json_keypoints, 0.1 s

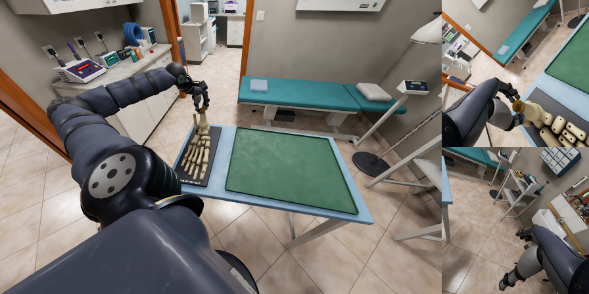R 384 -492 285, 0 0 -100, 99 -17 0, 96, tips 15 -12 123, 21 106 124, 4 106 125, -13 107 122, -28 104 102. L 420 596 191, 0 0 -100, -94 -35 0, 31, tips 15 -24 124, 24 -70 125, 6 -70 125, -10 -40 66, -22 -39 59. Base. Head 51 48. Camera 100 61 592, 43 52 -74, 77 -63 0
{"right": {"points": [383.3, -492.7, 404.9, 326.4, -482.4, 284.8, 440.7, -502.2, 285.0], "thumb": [14.9, -12.1, 123.1], "index": [21.1, 105.7, 124.2], "middle": [3.9, 106.3, 125.3], "ring": [-12.5, 106.7, 121.6], "little": [-28.2, 104.4, 102.2]}, "left": {"points": [420.2, 595.6, 310.6, 396.1, 586.5, 190.7, 443.5, 604.5, 190.5], "thumb": [15.1, -24.3, 124.2], "index": [23.8, -70.1, 125.4], "middle": [5.9, -69.9, 125.1], "ring": [-9.7, -40.1, 65.7], "little": [-21.6, -39.1, 59.1]}, "base": [0.0, 0.0, 0.000], "head": [0.884, 0.831]}

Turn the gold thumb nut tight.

{"right": {"points": [383.2, -492.6, 404.6, 326.4, -482.3, 284.5, 440.7, -501.9, 284.7], "thumb": [14.9, -12.0, 123.1]}, "left": {"points": [420.2, 595.8, 309.5, 401.7, 577.8, 189.6, 438.0, 613.3, 189.4], "thumb": [14.4, -24.8, 124.3], "index": [24.5, -69.3, 125.3], "middle": [5.9, -70.0, 125.1], "ring": [-9.7, -40.0, 65.7], "little": [-21.4, -39.1, 59.1]}, "head": [0.882, 0.831]}
